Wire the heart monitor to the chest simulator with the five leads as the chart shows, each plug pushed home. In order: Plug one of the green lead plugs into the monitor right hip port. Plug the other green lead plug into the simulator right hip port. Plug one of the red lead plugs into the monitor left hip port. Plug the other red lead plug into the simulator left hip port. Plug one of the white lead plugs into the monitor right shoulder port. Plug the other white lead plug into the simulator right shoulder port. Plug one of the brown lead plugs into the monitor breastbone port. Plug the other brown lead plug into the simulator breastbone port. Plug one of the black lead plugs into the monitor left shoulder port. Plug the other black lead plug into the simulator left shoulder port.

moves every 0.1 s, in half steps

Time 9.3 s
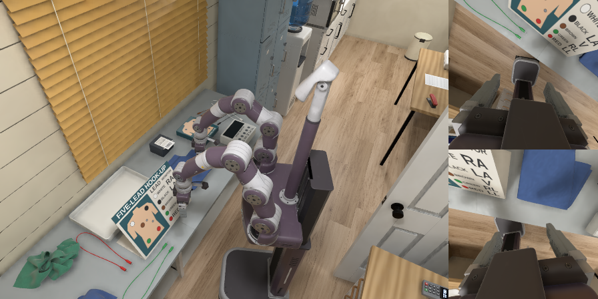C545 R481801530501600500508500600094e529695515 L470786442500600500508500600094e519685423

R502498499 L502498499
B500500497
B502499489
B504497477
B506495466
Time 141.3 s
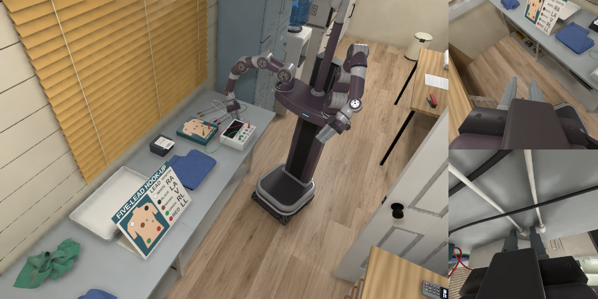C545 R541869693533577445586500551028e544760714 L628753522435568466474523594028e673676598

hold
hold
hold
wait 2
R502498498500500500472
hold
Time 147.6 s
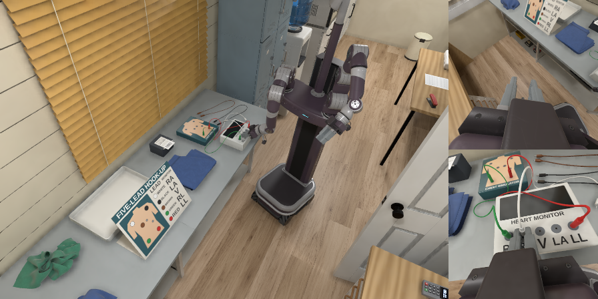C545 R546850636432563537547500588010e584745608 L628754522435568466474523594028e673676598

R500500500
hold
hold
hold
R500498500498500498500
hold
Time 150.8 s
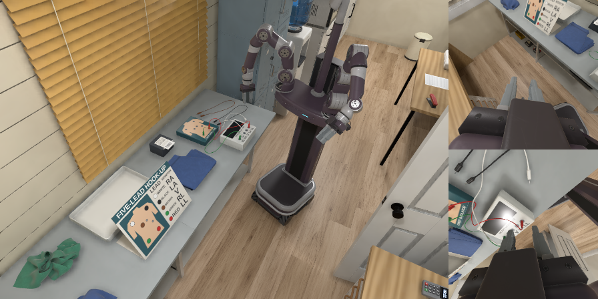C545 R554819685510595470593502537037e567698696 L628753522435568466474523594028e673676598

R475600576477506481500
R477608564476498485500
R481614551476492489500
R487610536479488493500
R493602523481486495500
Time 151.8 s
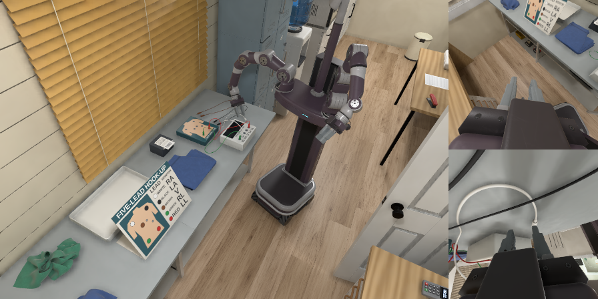C545 R548863701532576444588499548037e548754722 L627753522435568466474523594028e673676598

hold
hold
hold
R510496499500504502500 Le501514508
R520496497500508502500
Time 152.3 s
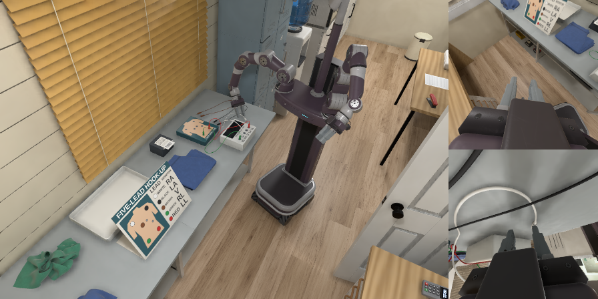C545 R549865701531576443588500548037e548755722 L627754522435568466474523594028e673677599

R530496496500514500500
R536496495500516500500
R534500495500514500500
R526500496502510500500
R514500498
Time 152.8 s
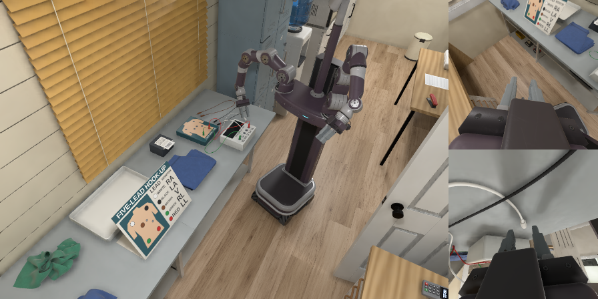C545 R556864700524577441593500537037e553752726 L628753522435568466474523594028e673678599

hold
R502498500500500500500
hold
R502500500500500500491
R500502500
R500506500
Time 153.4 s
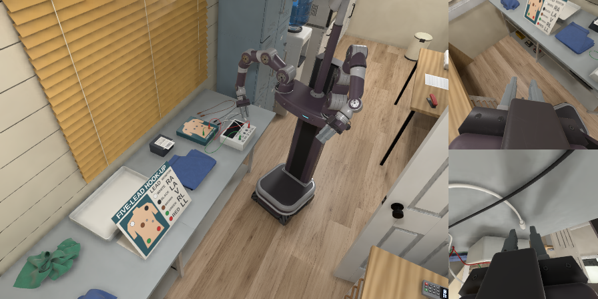C545 R556865700524577441593500537028e553752726 L627753522435568466474523594028e673678599

R500508498498500500500
R500508498
R502508500
R504508497
R504508497
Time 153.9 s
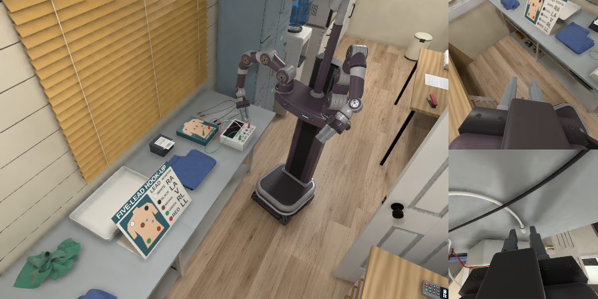C545 R557867700524576440593500537028e553755727 L627753522435568466474523594028e673678599

R504506497
R502506498
R502506498
R502504498
R504504497
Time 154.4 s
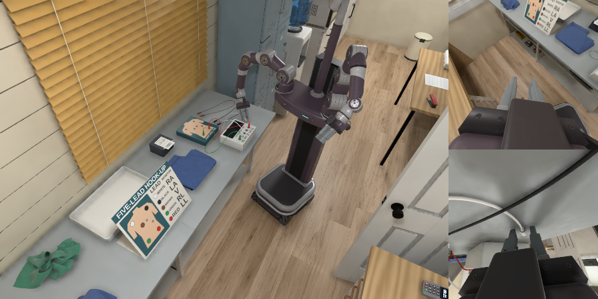C545 R557869700524576440593500537028e553757727 L627753522435568466474523594028e673678599

R504506497
R502498500
hold
hold
hold
hold
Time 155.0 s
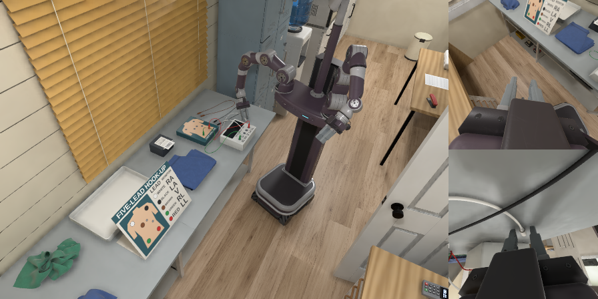C545 R557869700524576440593500537028e553757727 L627753522435568466474523594028e673678599

hold
R500498498500500500472
hold
hold
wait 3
R510476486498492502500
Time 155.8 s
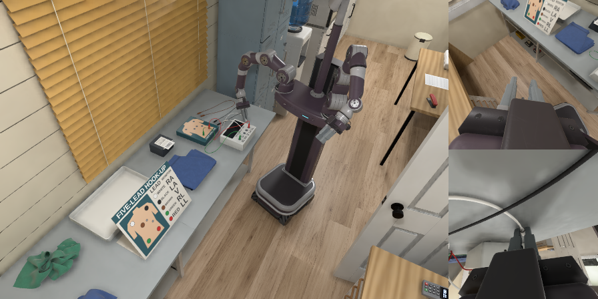C545 R557869700524576440593500537010e553757726 L627753522435568466474523594028e673678599

R518452469494484503500
R525436448490476503500
R532426429486470502500
R531414419484464504500
R526404417483460509500
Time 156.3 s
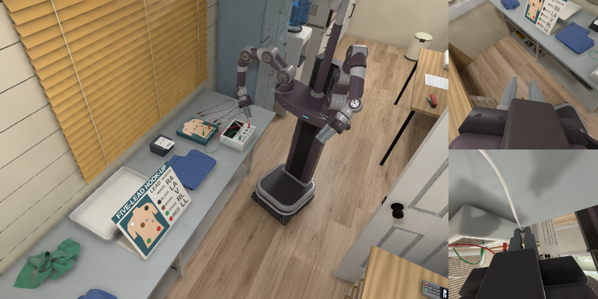C545 R562855688533573440584506554010e550741716 L627753522435568466474523594028e673678599

R517396423484458514500
R506394430485458518500
R496394434485458522500
R488396435486458528500
R480402432487458532500
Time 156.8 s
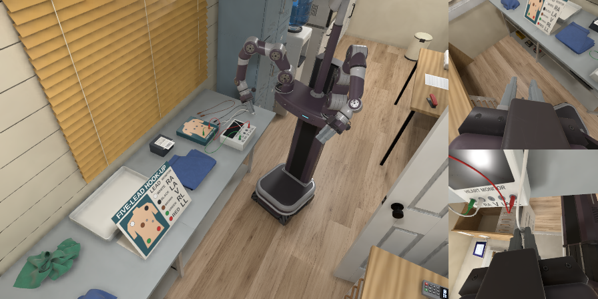C545 R563826668542574448551528581010e553715694 L627753522435568466474523594028e673678599

R473406429485458537500
R465414424486458541500
R456420422484460543500
R448428419482464545500
R436434420480466545500
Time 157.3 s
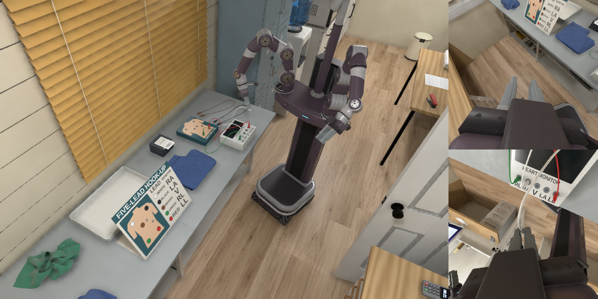C545 R553804648531583453504548588010e569696677 L628753522435568466474523594028e673678599

R422442424480470545500
R409450429482476545500
R393460435482480543500
R385470444482482543500
R378478453484488543500
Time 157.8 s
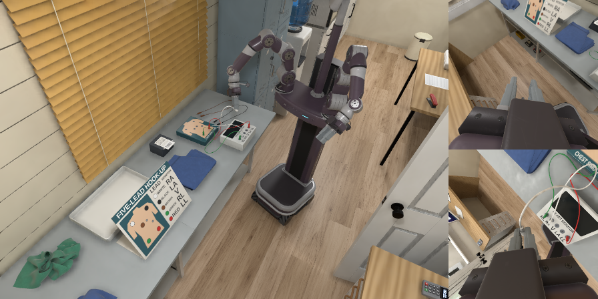C545 R528793630510583445465554576010e569695671 L628753522435568466474523594028e673678599

R371486464488492542500
R369496475490494542500
R366504485492496540500
R364514498494498539500
R366522508496500539500
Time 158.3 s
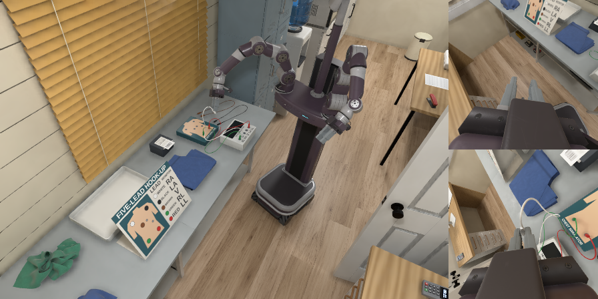C545 R493794624486578439442544569010e556707670 L627753522435568466474523594028e673678599

R371532519495502537500
R375540530497504537500
R383550543501506534500
R391560556503508532500
R407570568502508530500
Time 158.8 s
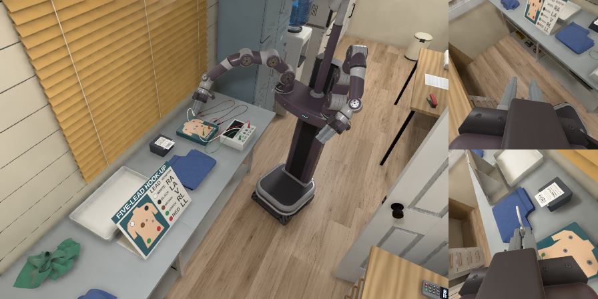C545 R462806632464570439433526570010e541728673 L627753522435568466474523594028e673678599

R422580576504510528500
R441596579508510525500
R461604577509508521500
R479608564509506517500
R491600548508504515500
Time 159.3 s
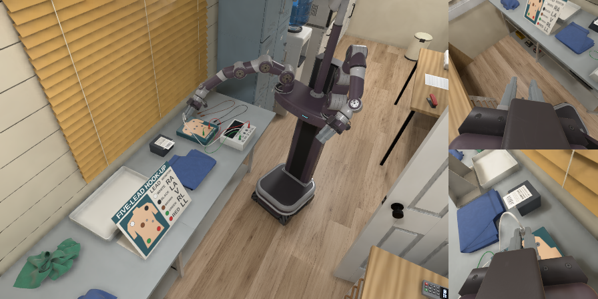C545 R448832651448566445433509574010e536755682 L627753522435568466474523594028e673678599

R500586530508504513500
R503570518507502509500
R503550510505502507500e502546500
R503532506503500506500
R502514502
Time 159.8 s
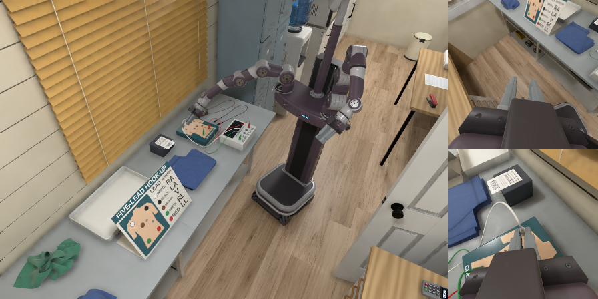C545 R448849655443564449434500575010e537771683 L627753522435568466474523594028e673678600

R502502502
hold
hold
hold
hold
R502500500
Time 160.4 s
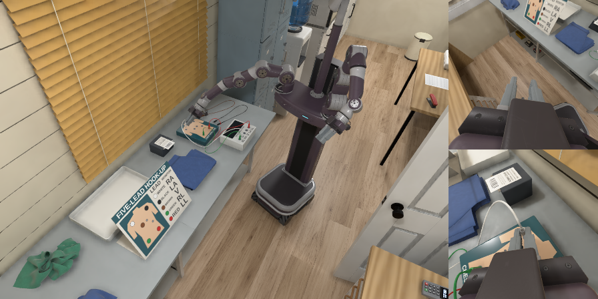C545 R448850656442564449434500575010e537771683 L627753522435568466474523594028e673678600

R502502500
R502504502
R503506504
R502508502
R502508502
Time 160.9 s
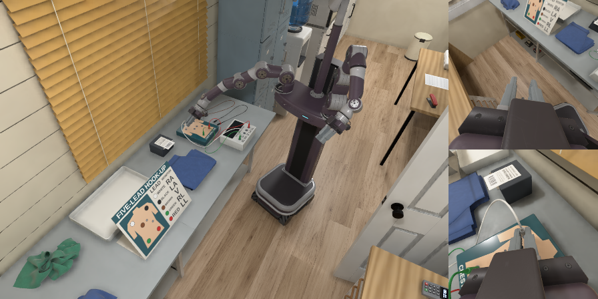C545 R448852656443564449434500575010e537774683 L627753522435568466474523594028e673678600

R502508500
R504508499
R502508500
R502510502
R502510502
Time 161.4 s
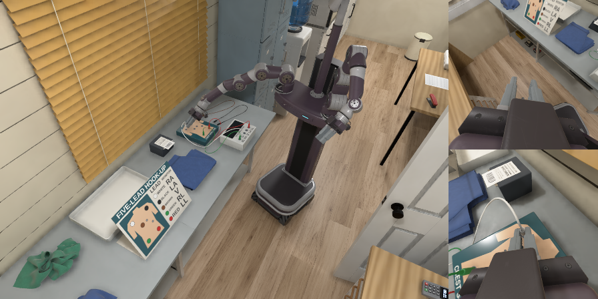C545 R448855656442564449434500575010e537777683 L627753522435568466474523594028e673678600

R502510502
R502514500
R502516500
R504516501
R504518501
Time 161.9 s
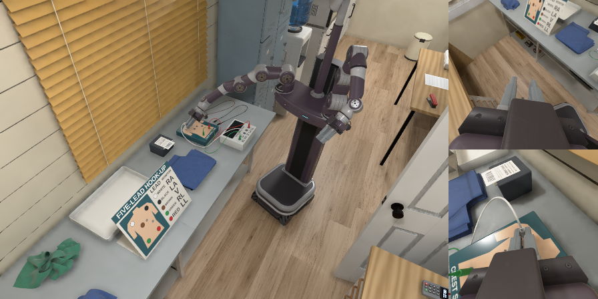C545 R448857656442563448434500575010e537780683 L628753522435568466474523594028e673678600

R504522501
R504526501
R504526501
R504528501
R504532501
